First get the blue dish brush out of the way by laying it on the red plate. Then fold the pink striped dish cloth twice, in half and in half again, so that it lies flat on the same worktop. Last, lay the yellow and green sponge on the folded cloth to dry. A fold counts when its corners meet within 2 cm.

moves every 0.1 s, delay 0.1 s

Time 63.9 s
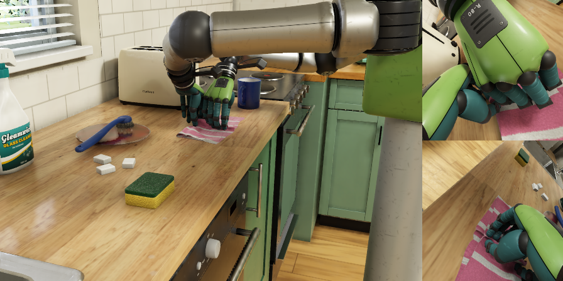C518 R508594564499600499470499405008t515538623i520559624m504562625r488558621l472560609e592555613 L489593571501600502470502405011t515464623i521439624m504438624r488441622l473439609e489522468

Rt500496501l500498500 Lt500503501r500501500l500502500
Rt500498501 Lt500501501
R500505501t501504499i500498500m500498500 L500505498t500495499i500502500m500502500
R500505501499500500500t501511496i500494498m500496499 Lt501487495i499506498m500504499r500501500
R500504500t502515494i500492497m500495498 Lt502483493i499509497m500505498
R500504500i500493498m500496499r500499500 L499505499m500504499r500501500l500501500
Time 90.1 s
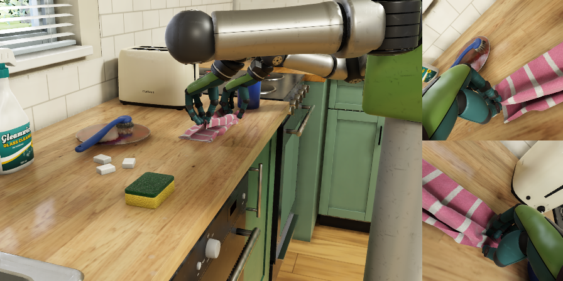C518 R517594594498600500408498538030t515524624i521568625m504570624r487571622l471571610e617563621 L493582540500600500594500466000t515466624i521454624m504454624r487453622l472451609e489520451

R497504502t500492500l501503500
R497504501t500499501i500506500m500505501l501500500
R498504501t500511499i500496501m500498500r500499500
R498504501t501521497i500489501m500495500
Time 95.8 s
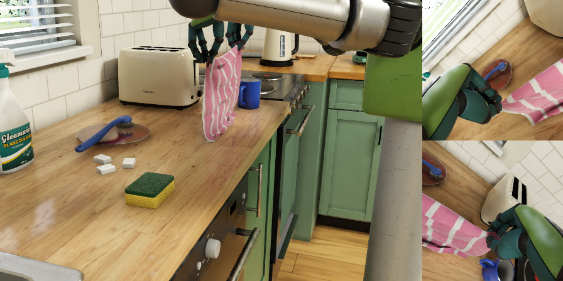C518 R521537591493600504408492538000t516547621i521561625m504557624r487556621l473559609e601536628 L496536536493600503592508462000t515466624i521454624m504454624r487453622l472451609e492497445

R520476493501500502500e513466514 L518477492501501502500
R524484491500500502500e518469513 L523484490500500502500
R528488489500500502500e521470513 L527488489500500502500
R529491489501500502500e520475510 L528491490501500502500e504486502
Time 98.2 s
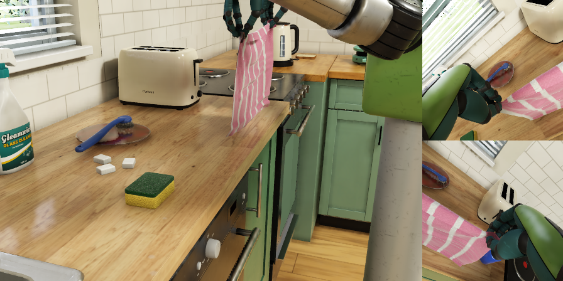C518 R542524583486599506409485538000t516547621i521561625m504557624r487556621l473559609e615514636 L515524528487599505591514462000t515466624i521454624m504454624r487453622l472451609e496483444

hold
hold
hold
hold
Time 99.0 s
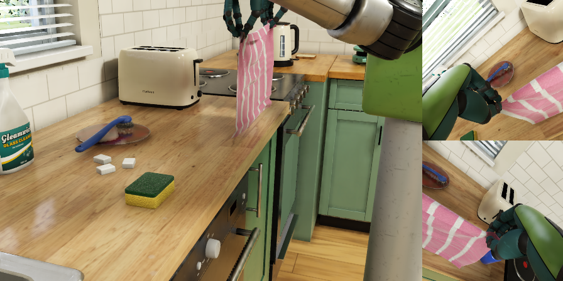C518 R542524583486599506409485538000t516547621i521561625m504557624r487556621l473559609e615514636 L515524528487599505591514462000t515466624i521454624m504454624r487453622l472451609e496483444

hold
hold
hold
hold
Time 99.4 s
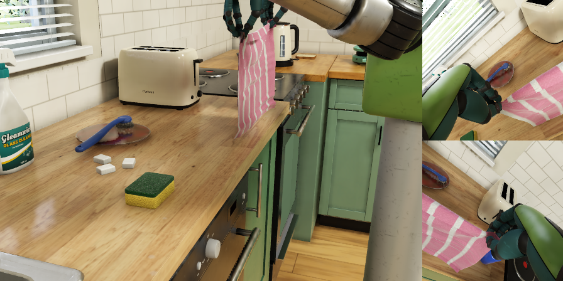C518 R542524583486599506409485538000t516547621i521561625m504557624r487556621l473559609e615514636 L515524528487599505591514462000t515466624i521454624m504454624r487453622l472451609e496483444

hold
hold
hold
hold
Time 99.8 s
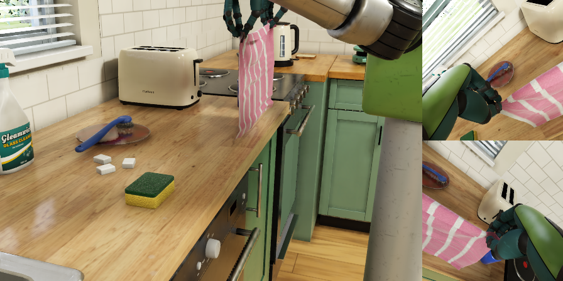C518 R542524583486599506409485538000t516547621i521561625m504557624r487556621l473559609e615514636 L515524528487599505591514462000t515466624i521454624m504454624r487453622l472451609e496483444

hold
hold
hold
hold
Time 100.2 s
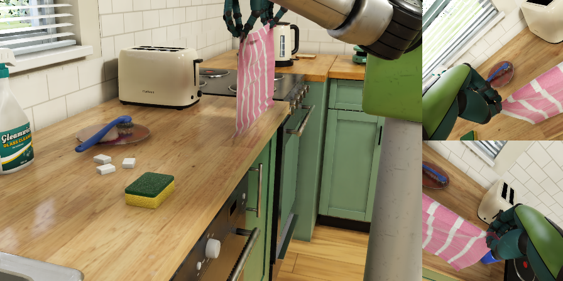C518 R542524583486599506409485538000t516547621i521561625m504557624r487556621l473559609e615514636 L515524528487599505591514462000t515466624i521454624m504454624r487453622l472451609e496483444

hold
hold
hold
hold
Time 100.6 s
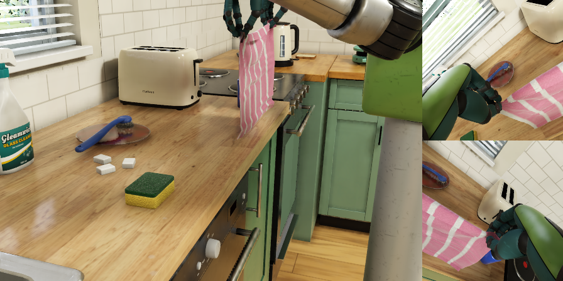C518 R542524583486599506409485538000t516547621i521561625m504557624r487556621l473559609e615514636 L515524528487599505591514462000t515466624i521454624m504454624r487453622l472451609e496483444

hold
hold
hold
R504500497499500498500e501495500 L504500497499500498500
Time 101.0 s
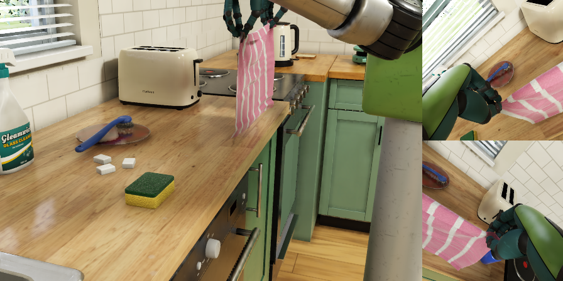C518 R542524583486599506409485538000t516547621i521561625m504557624r487556621l473559609e615514636 L515524528487599505591514462000t515466624i521454624m504454624r487453622l472451609e496483444

R509500494498500495500e502488500 L510500494498500495500
R517500490497500490500e504479500 L517500490496500490500
R523501487495500487500e506473500 L523500487495500487500
R526502485494500485500e508471499 L526501485494500485500
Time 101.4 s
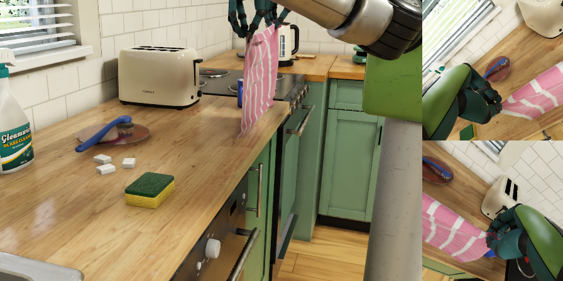C518 R548524579497600502408496538000t516547621i521561625m504557624r487556621l473559609e617506636 L521524524497600501592503461000t515466624i521454624m504454624r487453622l472451609e496483443

R526502485494500484500e505477498 L527502485494500485500
R523506487494500486500e504484498 L523507487494500486500
R517513490495500489500e504491499 L517513490495500488500
R510523495497500492500e503501501 L510522494497500492500
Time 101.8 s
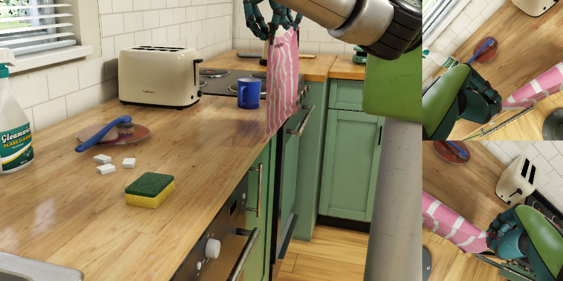C518 R559526573517598493409518537000t516547621i521561625m504557624r487556621l473559609e619498635 L532527518517598492590481462000t515466624i521454624m504454624r487453622l472451609e496484442

R503530499498500495500 L503530498498500495500
R498532501499500497500 L497533501499500497500
R493528503 L493529503
R482518506501500502500 L482518507501500502500
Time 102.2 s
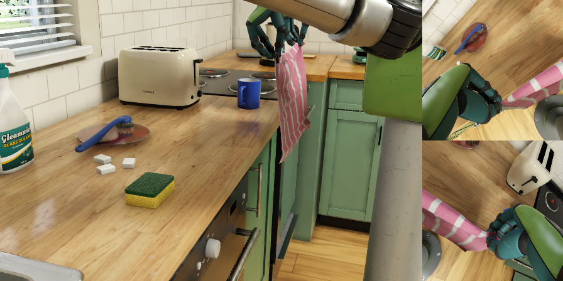C518 R560539572524597491411526537000t516547621i521561625m504557624r487556621l473559609e619504636 L533539517524596490589474462000t515466624i521454624m504454624r487453622l472451609e493491442

R470508511502500506500 L470508512502500505500
R463503515503500507500 L463504514503500507500
R461502515503500507500 L461502515503500508500e500505495
R461502515503500508500 L461502515503500508500e500503497
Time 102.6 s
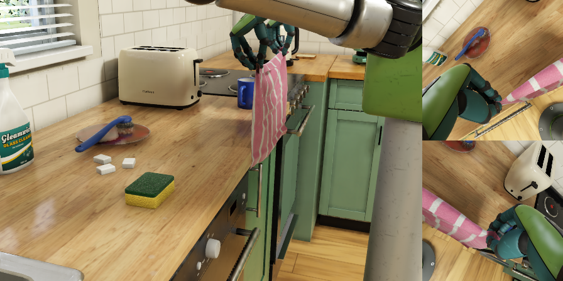C518 R546543577517598494409518538000t516547621i521561625m504557624r487556621l473559609e615507636 L520543522517598493590481462000t515466624i521454624m504454624r487453622l472451609e493495441

R461501516503500508500 L460502515503500507500
R461501516503500508500 L461502515503500507500
R461503515503500508500 L461502515503500508500
R463507515502500507500 L463507515503500507500
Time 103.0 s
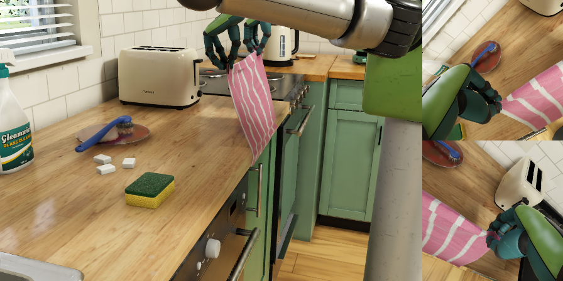C518 R529544585506600498408507538000t516547621i521561625m504557624r487556621l473559609e610510634 L503544530507600497592492461000t515466624i521454624m504454624r487453622l472451609e492498440

R465513513502500505500 L466514514502500505500
R469521512501500503500 L469521512501500503500e498509504
R471528511 L471528511501500502500e497511504
R473531511 L473532510e497514505
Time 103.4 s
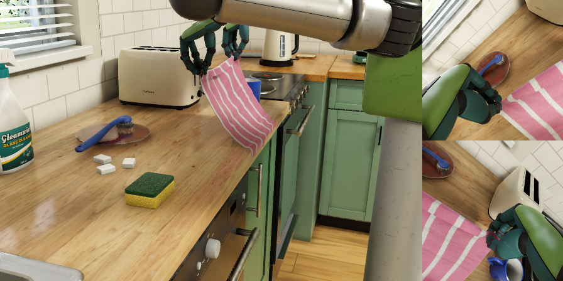C518 R515551591501600500408501538000t516547621i521561625m504557624r487556621l473559609e605516632 L488551536501600499592499461000t515466624i521454624m504454624r487453622l472451609e491502442

R474531510 L475532510
R476530510 L476530509
R480526508 L480526508
R485519506 L485519506
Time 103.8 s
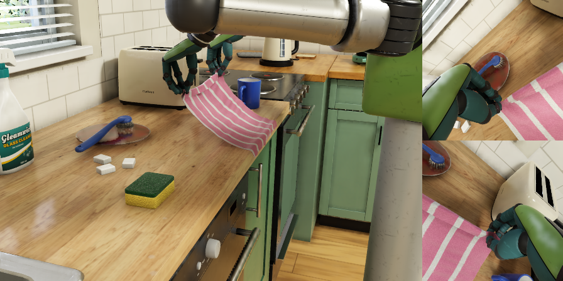C518 R504564595501600500408501538000t516547621i521561625m504557624r487556621l473559609e600522629 L477564540501600499592499461000t515466624i521454624m504454624r487453622l472451609e490509445

R490512504 L491512504
L495506501
R499501500
hold
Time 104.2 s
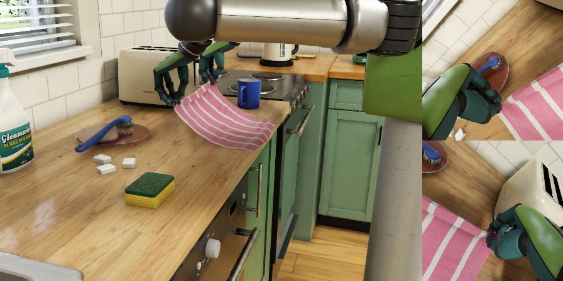C518 R500569597501600500408500538000t516547621i521561625m504557624r487556621l473559609e598524629 L474569542501600499592499461000t515466624i521454624m504454624r487453622l472451609e490511446

hold
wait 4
R500496500 L500496500
R499491500 L499491500
R498484499 L497484499
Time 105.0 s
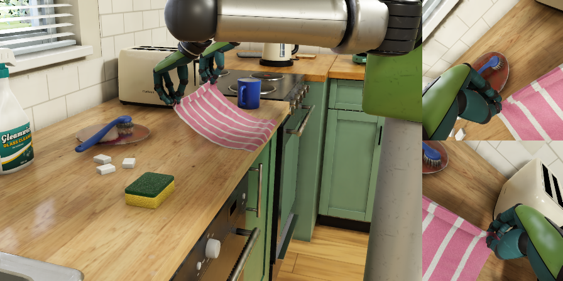C518 R500567597500600500408500538000t516547621i521561625m504557624r487556621l473559609e598523629 L474567541501600500592499461000t515466624i521454624m504454624r487453622l472451609e490510446

R497479499 L496478498e501488497
R496475500 L496475498e502486497
R496477500 L496477499
R497494500 L497494499
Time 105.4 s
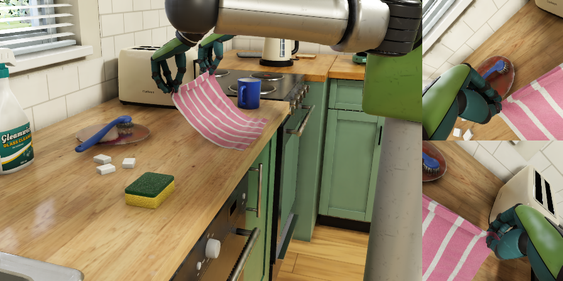C518 R499558596500600500408500538000t516547621i521561625m504557624r487556621l473559609e596519628 L472558541500600500592499461000t515466624i521454624m504454624r487453622l472451609e490505445

R499511500 L499510499
R500516500 L500516500
R500511500e501502501 L500511500
R500505500 L500505500
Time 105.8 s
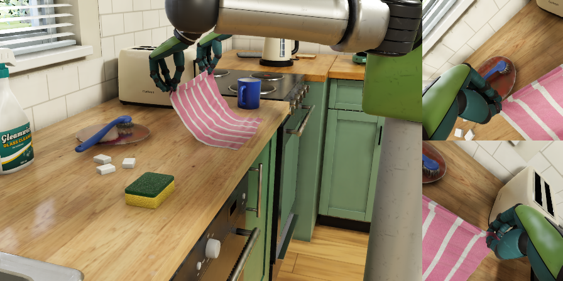C518 R498561596500600500408500538000t516547621i521561625m504557624r487556621l473559609e596521628 L471561541501600500592499461000t515466624i521454624m504454624r487453622l472451609e490507445

L500502500
hold
hold
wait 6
R503503500 L503502499
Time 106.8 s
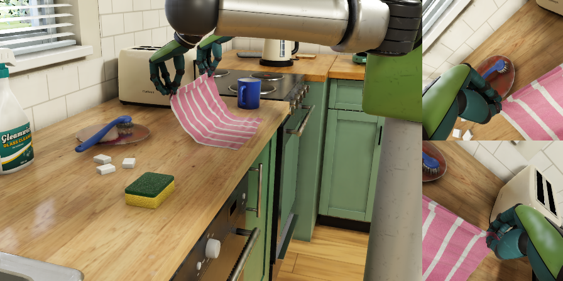C518 R498562596500600500408500538000t516547621i521561625m504557624r487556621l473559609e596520628 L471562541501600500592499461000t515466624i521454624m504454624r487453622l472451609e490508445

R506506499 L507506498500499500500
R511511497500499500500 L514511495
R515516495 L519516494500499500500
R519520494500499499500 L523519493500499499500
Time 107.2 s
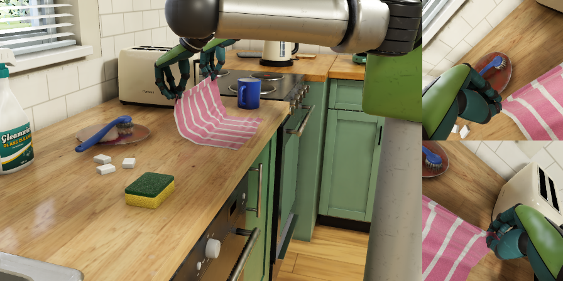C518 R503566595500600500407500537000t516547621i521561625m504557624r487556621l473559609e600523629 L477566539501600500593499462000t515466624i521454624m504454624r487453622l472451609e490510444

R522522494499499498500 L525521492499499498500e500506499
R522522493499499497500 L525522492499499497500e500505500
R523522493499499497500 L525522492499499497500
R522521493499499497500 L525521491498499497500
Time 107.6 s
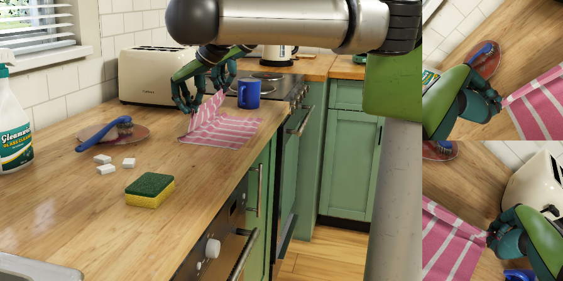C518 R512576592504600499407504536000t516547621i521561625m504557624r487556621l473559609e605527631 L488576535504600499593496464000t515466624i521454624m504454624r487453622l472451609e490513443

R522520493498499497500 L525520492498499496500
R522519493498499496500 L525519492498499496500
R521517494499499495500e509503503 L523517492499499496500
R520516493499499496500e508502502 L523516492499499496500
